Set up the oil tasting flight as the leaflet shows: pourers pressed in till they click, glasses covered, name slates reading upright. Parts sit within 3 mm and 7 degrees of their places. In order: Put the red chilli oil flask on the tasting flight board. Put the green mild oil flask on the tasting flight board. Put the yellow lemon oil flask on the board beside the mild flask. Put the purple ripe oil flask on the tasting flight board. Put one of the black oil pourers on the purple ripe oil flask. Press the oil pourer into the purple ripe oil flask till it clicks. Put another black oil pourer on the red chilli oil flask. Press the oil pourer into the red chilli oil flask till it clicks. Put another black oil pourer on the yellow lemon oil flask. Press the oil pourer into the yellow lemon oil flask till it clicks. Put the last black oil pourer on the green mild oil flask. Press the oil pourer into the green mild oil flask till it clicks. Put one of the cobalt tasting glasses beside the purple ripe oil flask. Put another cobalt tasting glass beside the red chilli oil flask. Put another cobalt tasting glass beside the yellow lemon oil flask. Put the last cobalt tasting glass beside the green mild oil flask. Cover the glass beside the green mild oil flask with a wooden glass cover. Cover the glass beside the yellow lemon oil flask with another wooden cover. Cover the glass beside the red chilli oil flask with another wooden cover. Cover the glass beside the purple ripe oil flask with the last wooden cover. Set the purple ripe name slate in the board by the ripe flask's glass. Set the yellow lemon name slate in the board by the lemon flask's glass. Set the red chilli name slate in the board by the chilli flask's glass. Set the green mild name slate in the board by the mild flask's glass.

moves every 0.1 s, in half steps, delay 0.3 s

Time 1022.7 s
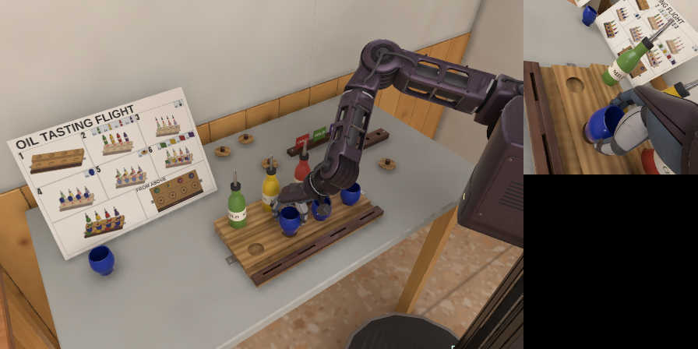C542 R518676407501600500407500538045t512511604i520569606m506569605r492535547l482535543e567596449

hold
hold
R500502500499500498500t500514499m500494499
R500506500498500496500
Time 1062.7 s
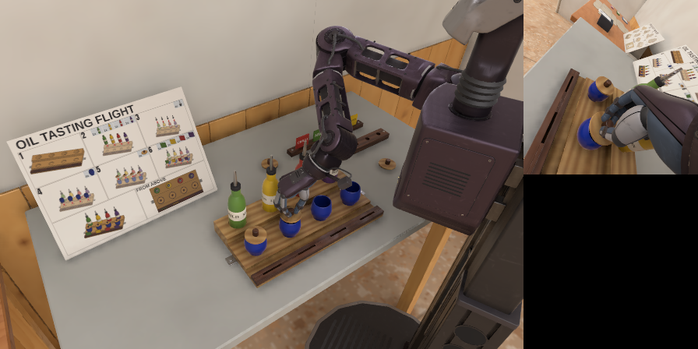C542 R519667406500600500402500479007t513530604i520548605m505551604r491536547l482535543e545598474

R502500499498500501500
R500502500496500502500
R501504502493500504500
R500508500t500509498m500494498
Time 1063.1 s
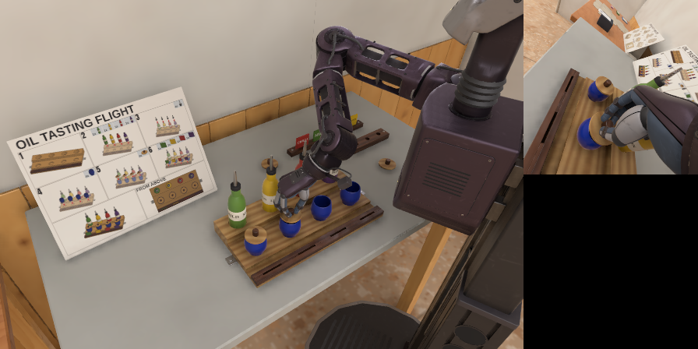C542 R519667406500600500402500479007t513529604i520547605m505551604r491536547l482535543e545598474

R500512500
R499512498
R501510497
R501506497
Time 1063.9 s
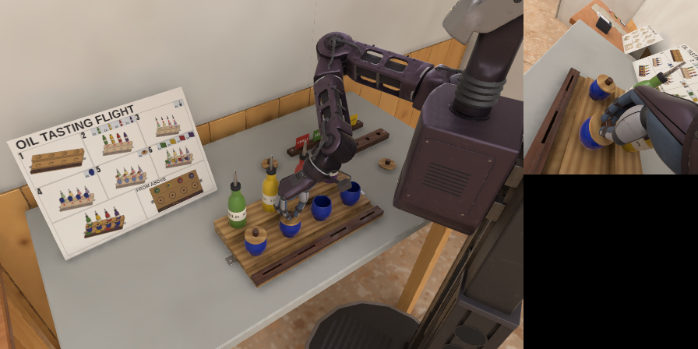C542 R519670406499600497402498479007t512530605i520547605m505551605r491536547l482535543e547602476

Rt500503499i499499500m500497499
Rt500501500i500500499m500500501
Rt500498500i500502499m500502500
Rt500496500i501504500m500504500
R499496498t500491500i501510500m500509499r500500501l500500501
R499486498t500490500i500510501m500508500r501497503l501498503
R501470497i499506500m500503500r500499505l500499503e503470501
R502456499t500498500r500499503l501498503e506456499
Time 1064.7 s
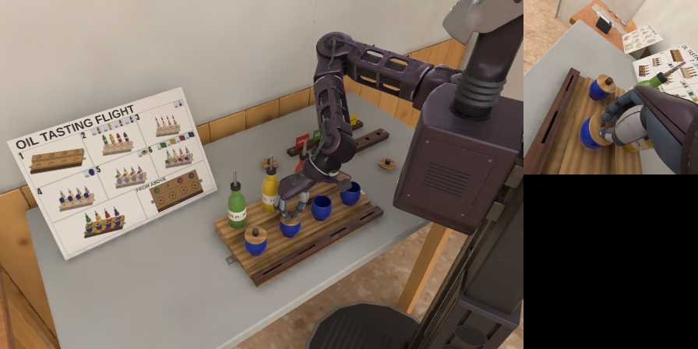C542 R519670406499600497402498479010t512528604i521549605m505553605r491536547l482535543e547602476

R500434500500502500500t500501500r500500502l500499504e513438502
R498410505500506500500r500500502e523420506
R498396513502506499500l500500502e537410510
R496392522502506499500r500500502l501500501e551410516
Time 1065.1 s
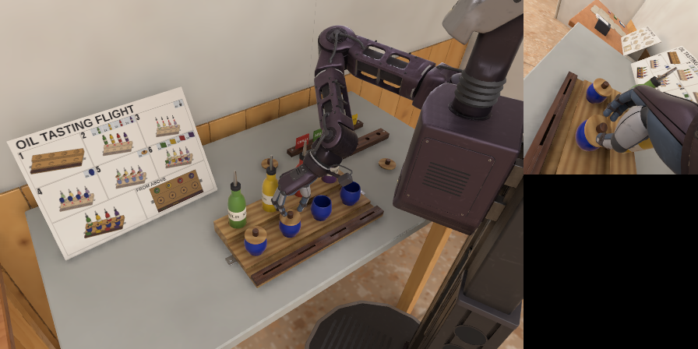C542 R519665406498600497402498479027t512519604i520558605m505559605r491534551l482534546e547597476

R493396538502508499500r500500502l501500501e566422526
R491406557500510500500e578438536
R487428575502508499500
R483454592502508499500r500500501
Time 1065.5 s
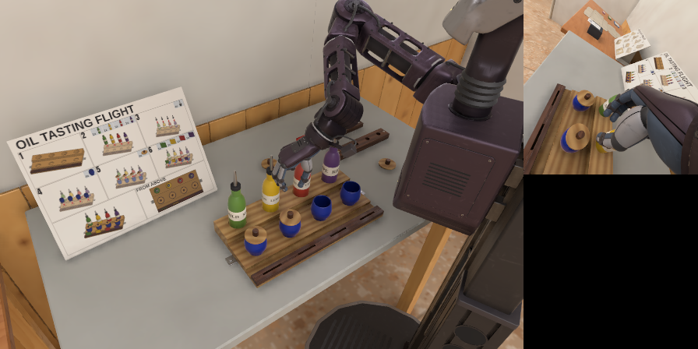C542 R518646409499600497401498483025t512520604i520558605m505558605r491534553l482533549e554580478

R481486602502510499500
R482512607502510499500
R481534602502510499500
R483548597502510499500
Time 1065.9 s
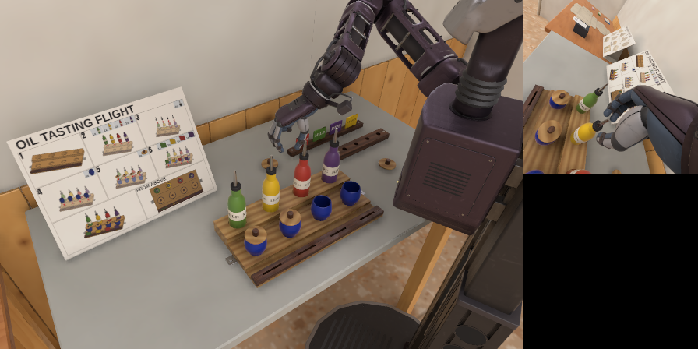C542 R516630424499600498401498489025t512520604i520558605m505558605r492534555l482533550e570572487

R484560590502510499500e536546531
R484568585502510499500e529546525
R485576580503510501500e522548520
R488582576503508501500
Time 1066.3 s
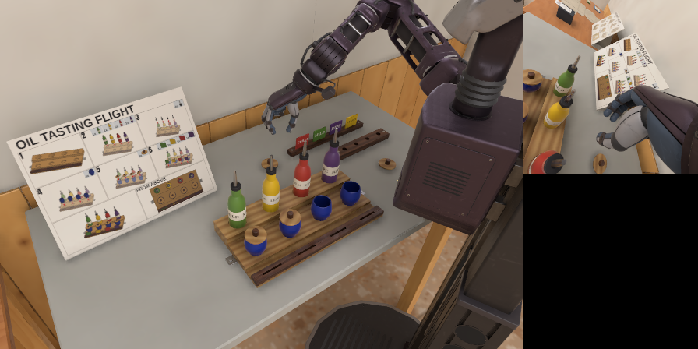C542 R512636446499600498400499496025t512520604i520558605m505558605r492534555l482533550e582581496

R491588568502508499500
R490592559502508499500
R491592548503508501500
R493592538503506501500
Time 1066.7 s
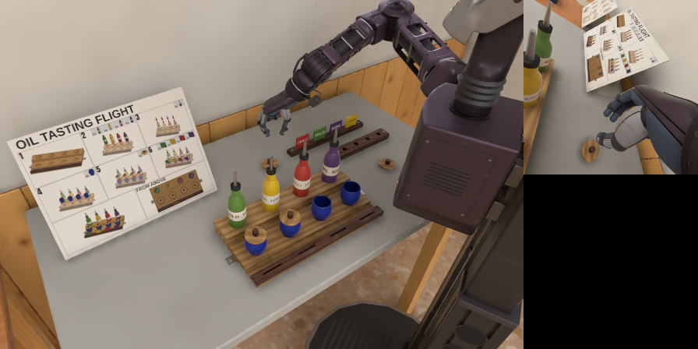C542 R509651463499600499400499502025t512520604i520558605m505558605r492534555l482533550e587591501

R496580522e491544500
R498562510500504500500e487534498
R500540500e491520500
Re496510500
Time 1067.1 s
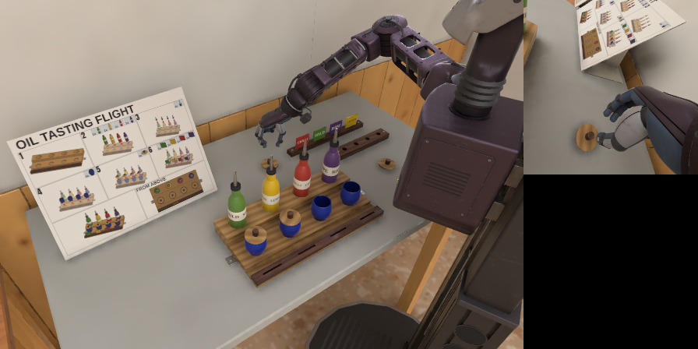C542 R508670474500600500400500507025t512520604i520558605m505558605r492534555l482533550e587602502

hold
hold
R499498498
R499502498
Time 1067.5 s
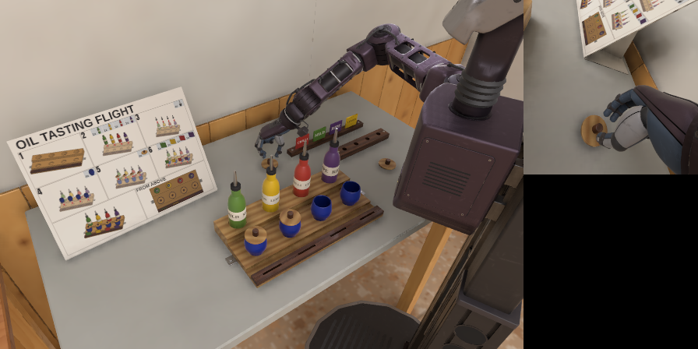C542 R508679475500600500400500509025t512520604i520558605m505558605r492534555l482533550e585607502

R501514497
R501526497
R501530497
R499526498
R501514497
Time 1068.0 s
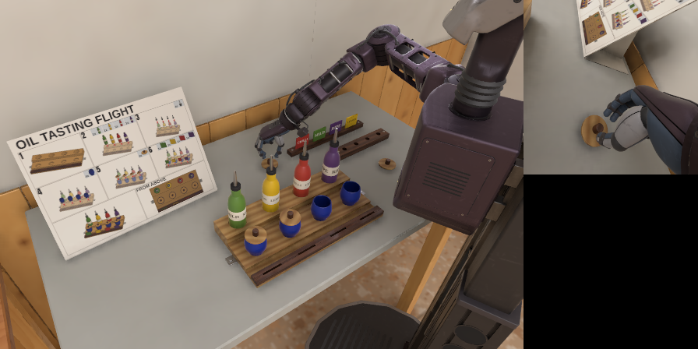C542 R508680475500600500400500509025t512520604i520558605m505558605r492534555l482533550e585607502

hold
hold
Rt500505500i500495500m500495500
Ri500491500
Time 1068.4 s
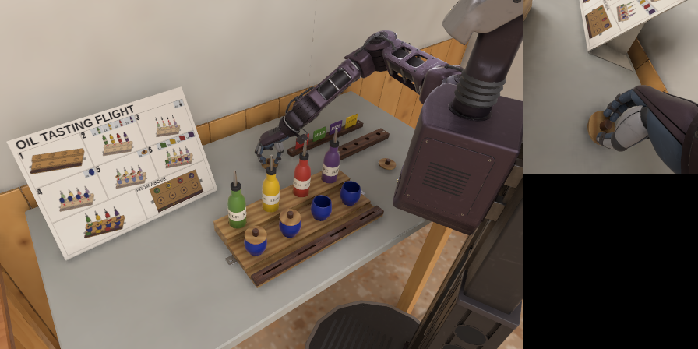C542 R507686475500600500400500509025t512520604i520558605m505558605r492534555l482533550e584611501

Rt500505500i500496500m500495500
Rt500504500i500495500m500495500
Rt500504500m500495500
Rt500501500i499500500m501500500
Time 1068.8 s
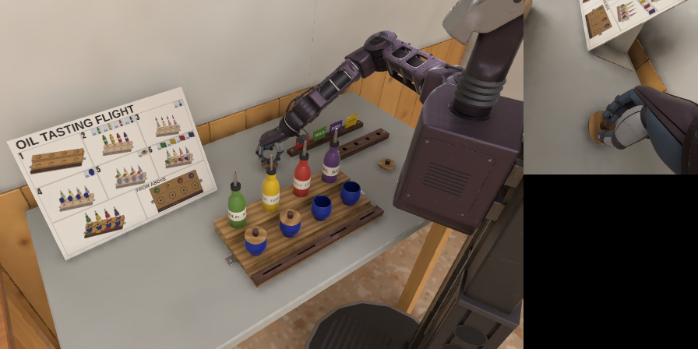C542 R508685475500600500400500509016t512524604i520552605m505554605r492534555l482533550e584611502

Rt501506498i499498499m500498499r500500499
Rt501512496i499495498m500495497r500500498l500500498
Rt501516494i499492497m499492496
R499492498t501514495i499492497r500500498l501500498
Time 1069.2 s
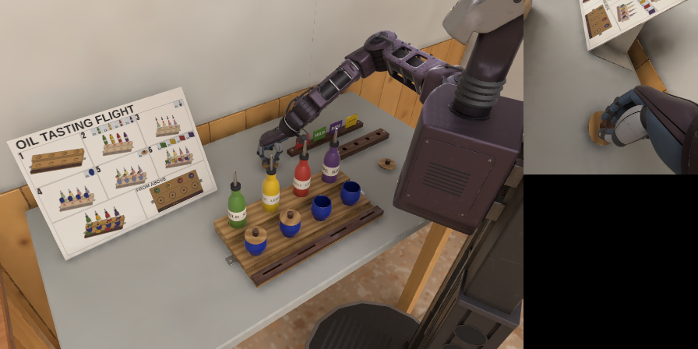C542 R508685475500600500400500509011t513527605i520550605m505551605r492534555l482533550e584611502

R499484498m500493497r500500498l501500498
Rr500500498
R501494497t501510496i499494498m500495498r500500498l500500498
Rt500508498i499495499m500496499r500500498l500500498
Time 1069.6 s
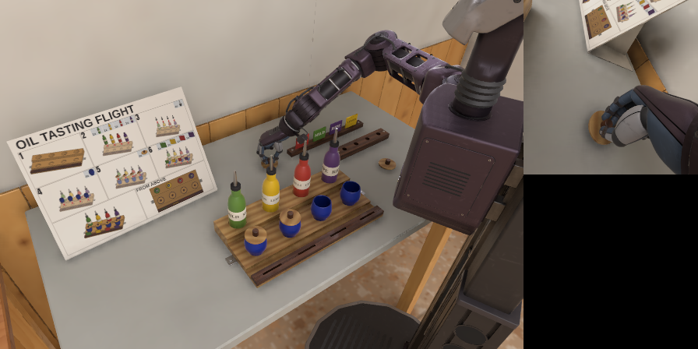C542 R507685475500600500400500509007t513530604i520549605m505550604r492534553l483533548e584611502

Rr500500498
Rr500500498l500501498
R502490499r500501498
R504474503
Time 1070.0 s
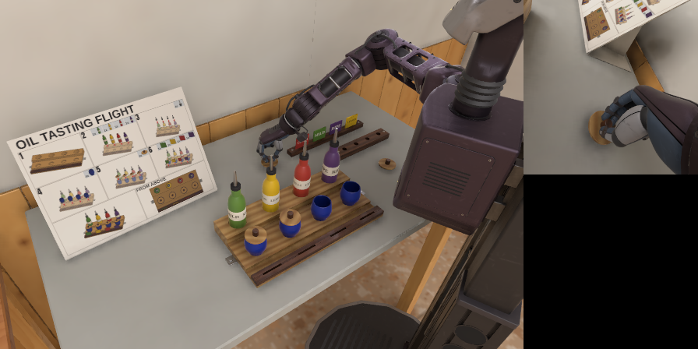C542 R507684475500600500400500509008t513529604i520549605m505550605r492534550l482533545e584610502

R509454509
R514436518501502502500
R521424527t501509497r500501499l500501499
R526420532500502500500e549448508
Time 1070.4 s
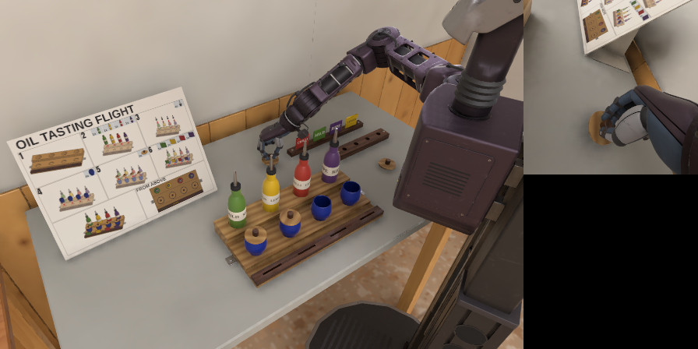C542 R508680476500600500400500509008t512529604i520549605m505550605r492534548l482534544e585608502

R527422533t501510497m500495498
R523426531502502499500t501511496i499494498m499494497r499501499
R519444524t501513495i498493497
R510472511m499493497
